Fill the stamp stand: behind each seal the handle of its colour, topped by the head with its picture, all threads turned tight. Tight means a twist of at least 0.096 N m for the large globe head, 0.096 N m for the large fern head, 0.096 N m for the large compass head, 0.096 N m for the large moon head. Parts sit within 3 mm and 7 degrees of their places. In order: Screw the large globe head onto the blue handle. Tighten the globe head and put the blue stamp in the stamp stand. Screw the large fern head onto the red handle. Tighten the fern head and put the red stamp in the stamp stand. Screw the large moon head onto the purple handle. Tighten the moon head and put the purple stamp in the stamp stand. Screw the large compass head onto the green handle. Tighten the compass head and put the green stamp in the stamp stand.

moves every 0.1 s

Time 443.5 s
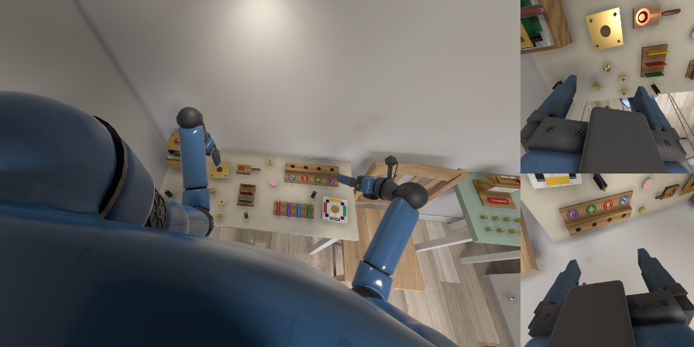C562 R584676339469574560405469490094e561650237 L445682365500600500591500458094e453649290

hold
R500502500 L500502500
R500508500e500508500 L500508500e500508500
R500516500e500517500 L500516499e500517500
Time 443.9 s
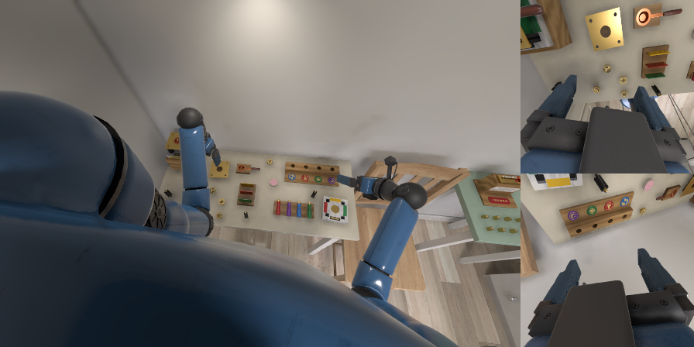C562 R584676339469574560405469490094e561648237 L445682365500600500591500458094e453647290

R500522500e500521500 L500523499e500522499
R500524500e500521499 L500525500e500521499
R500524500e500520499 L500523500e500520499
R500520500e500520500 L500519500e500520500
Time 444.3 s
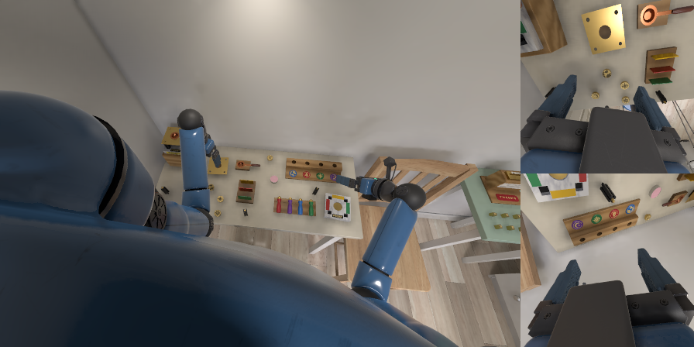C562 R584678339469574560405469490094e561649237 L445684365500600500591500458094e453648289

R500518499e500520500 L500518500e500520501
R500519499e500520500 L500519500e500520500
R500520500e500520500 L500519500e500520500
R500517500e500520501 L500517500e500520501
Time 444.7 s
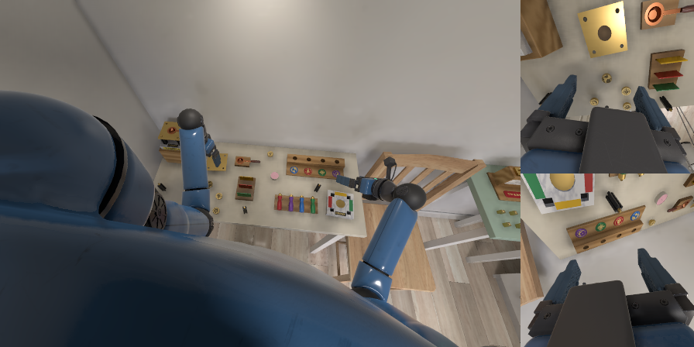C562 R584677339469574560405469490094e561649237 L445683365500600500591500458094e453648289

R500510500e501517501 L500511500e500517502
hold
hold
hold
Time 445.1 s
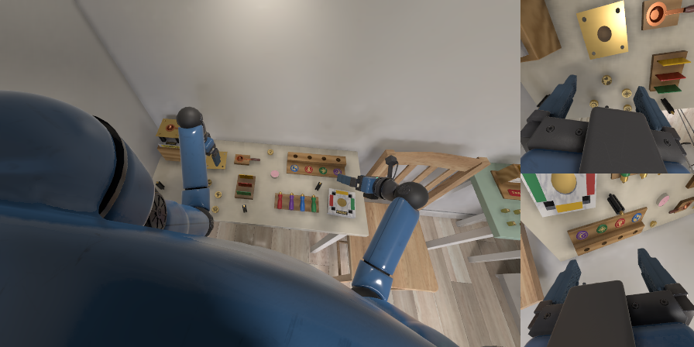C562 R584675339469574560405469490094e561650237 L445682365500600500591500458094e453649290

hold
hold
R497502500501495497460 L500502499500497500460
R493503499502489493460 L500504499500494500460
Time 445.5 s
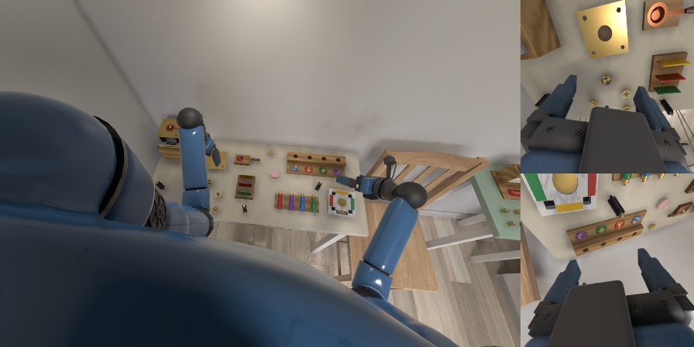C562 R583676339469574560405471487094e561650237 L445682365500600500591500459094e453649289

R487505498504480487460 L499506497500489500460
R481507497505472482500 L498509495500483500500
R478508496506467479460 L498512494500477500460
R478508496506464478471 L498514493500473500500
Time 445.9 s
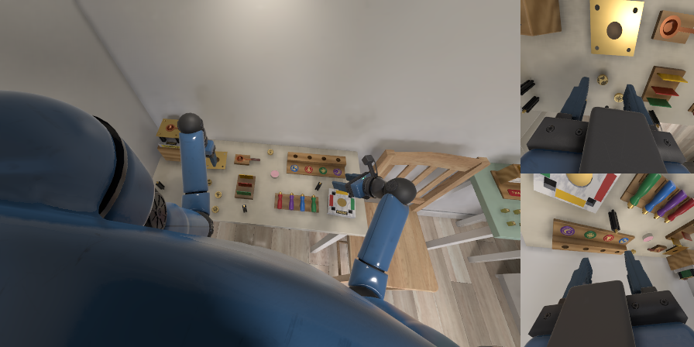C562 R575679338466579551417501444054e560650238 L444687363500600500599500489054e453649287

R478508496506463478500 L498515492500472500500
R479508496507463479500 L498515493500471500500
R479508495506462480500 L497515493500471500500
R479509495506461481500 L497516492500471500500
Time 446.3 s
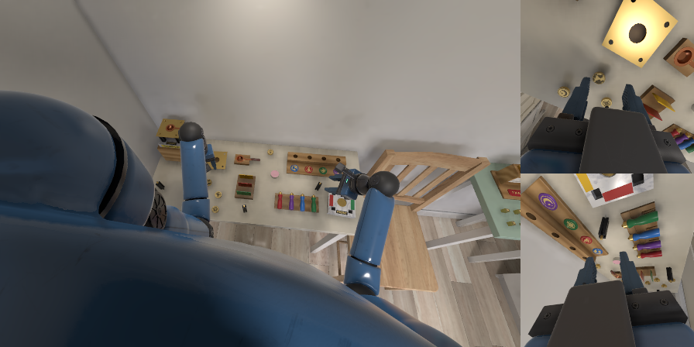C562 R565683336467586539466528410040e558649239 L443694360500600500595500532054e453650282

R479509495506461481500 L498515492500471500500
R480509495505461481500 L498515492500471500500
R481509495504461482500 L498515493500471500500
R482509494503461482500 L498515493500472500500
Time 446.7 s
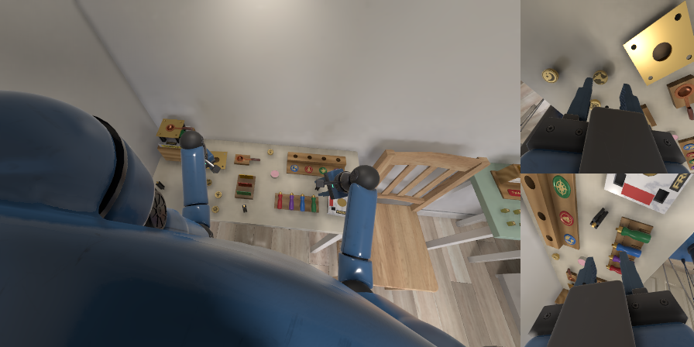C562 R556687334473593527531534411040e557649241 L442701357500600500571500570046e454651278

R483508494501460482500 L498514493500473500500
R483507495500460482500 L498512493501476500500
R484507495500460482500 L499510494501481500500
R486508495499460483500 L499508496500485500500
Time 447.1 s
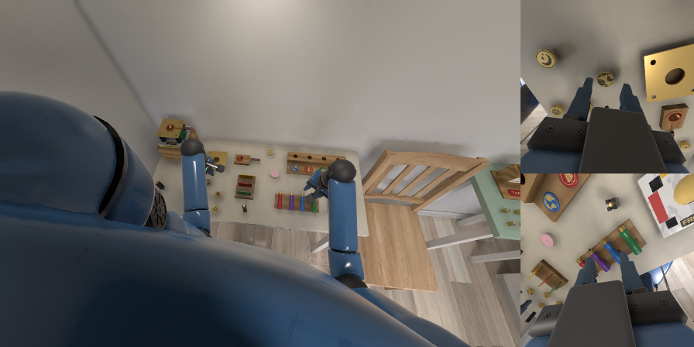C562 R549691331488598514584518448040e554649244 L442706354500600500544500590046e454651275

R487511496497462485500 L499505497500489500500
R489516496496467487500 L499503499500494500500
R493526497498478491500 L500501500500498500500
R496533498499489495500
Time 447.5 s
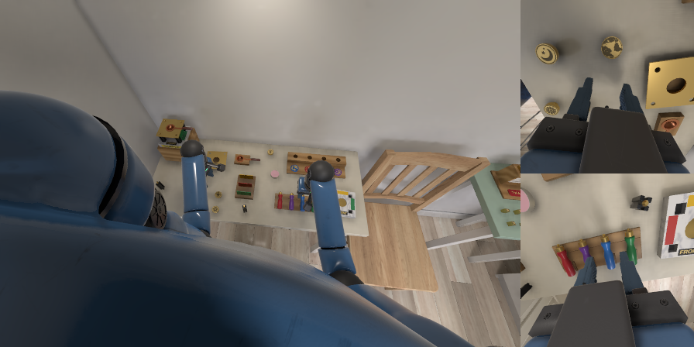C562 R545700330500600507599501487040e551648247 L442707353500600500536500593046e454651274

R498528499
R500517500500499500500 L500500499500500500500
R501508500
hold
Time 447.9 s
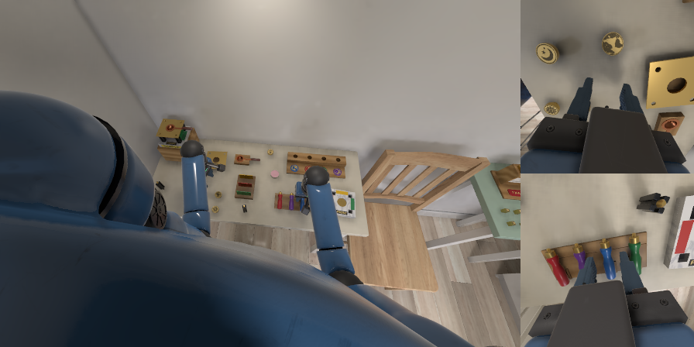C562 R545707330501600507599500489040e551648247 L441707353500600500536500593046e454651274

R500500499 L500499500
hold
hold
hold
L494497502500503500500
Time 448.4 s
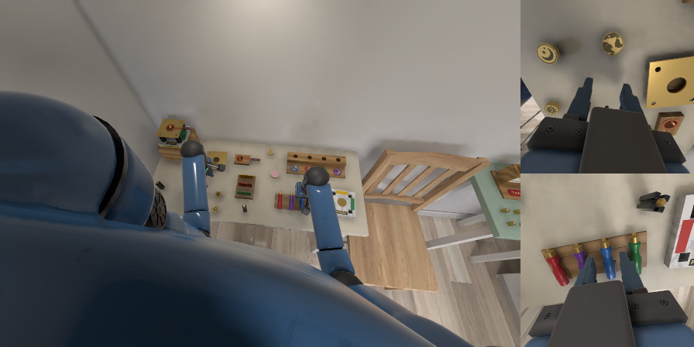C562 R545707330501600507599500489040e551648246 L441707353500600500536500593046e454651274

L486494505500507500500
L477489508500513500500
L470487510500516500500
L472495509500513500500
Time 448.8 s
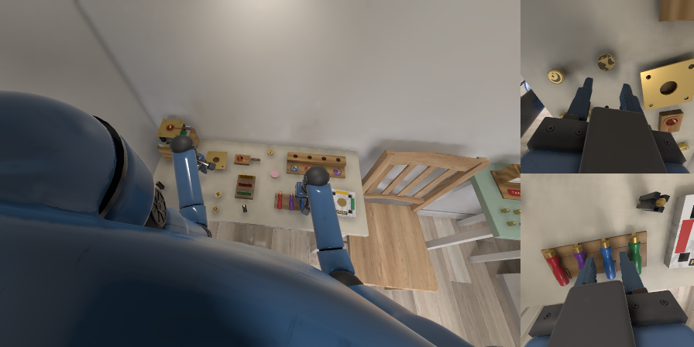C562 R545707330501600507599500489040e551648246 L432703357500600500552500585046e452650279

L479505506500509500500
L489510502500505501500
L497511500
L500507500
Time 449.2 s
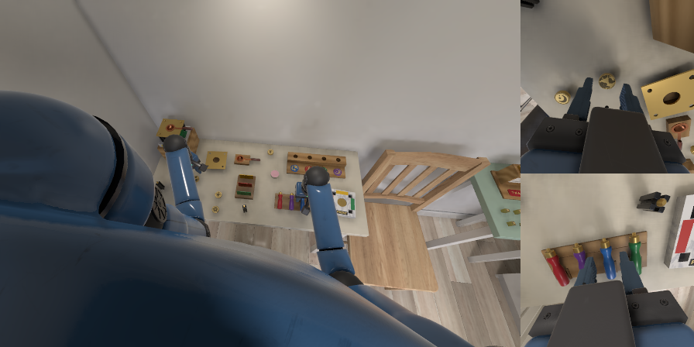C562 R545707330501600507599500489040e551648246 L426707358500600500559500580046e451650282

L500502500
hold
hold
R500502501 L500503500
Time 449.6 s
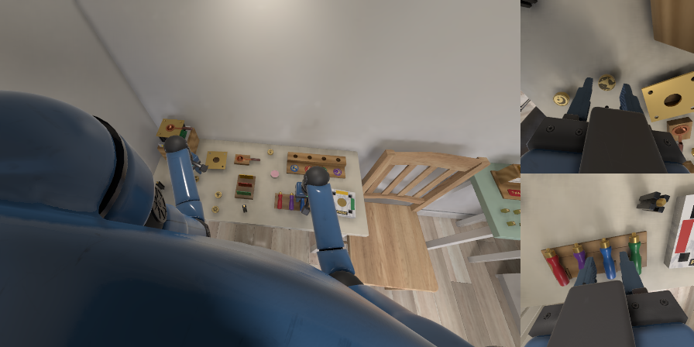C562 R545707330501600507599500489040e551648246 L426707358500600500559500581046e451650282

R500506501 L500507500
R500509501 L500510500
R500510500 L500511500
R500509500 L500510499
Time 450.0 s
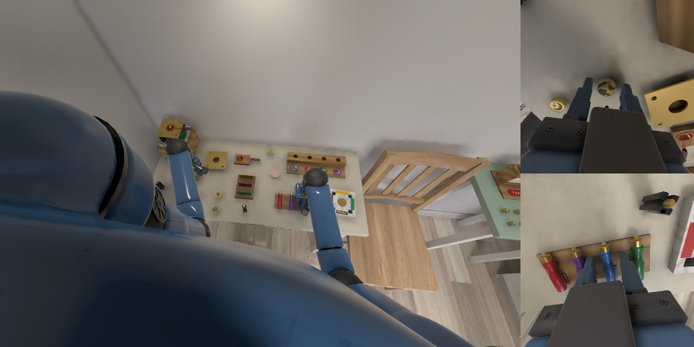C562 R545711330501600507599500489040e551648247 L426712358500600500559500581046e451650282

R499507500 L500508499
R500504500
R500501500 L500501500
hold
R500499500500500500461 L500500500500500500479
hold
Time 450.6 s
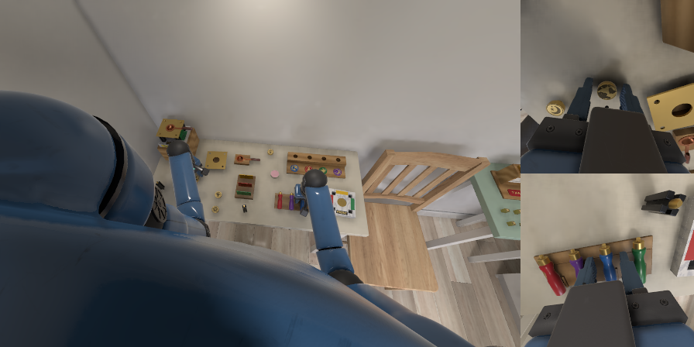C562 R545712330501600507599500489040e551648247 L426714358500600500559500581046e451650282

hold
hold
hold
hold
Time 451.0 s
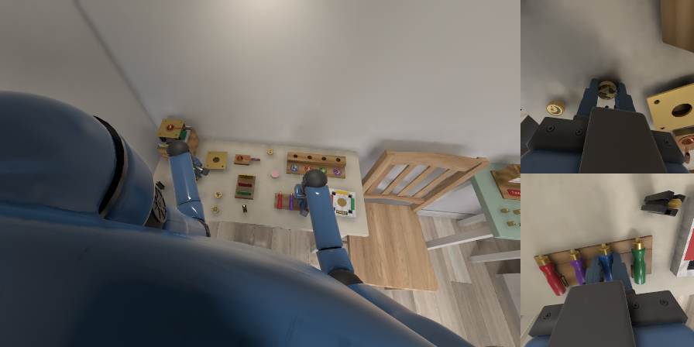C562 R545712331501600507599500489019e551648247 L426714358500600500559500581029e451650282

hold
hold
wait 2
R500493500 L500491500
R499484500 L501481501500499499500
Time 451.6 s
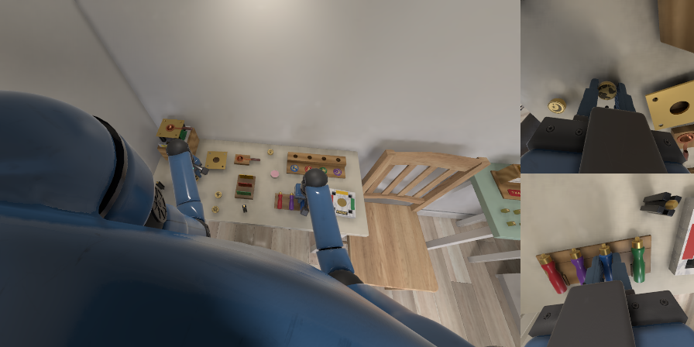C562 R545710331501600507599500489019e551648247 L426711358500600500559500581029e451650282

R498473502501498501500 L506470502502496497500
R495466506503493503500 L513463505504492494500
R487469516508484506500 L526465509508484487500
R480477525513476508500 L540471513510475479500
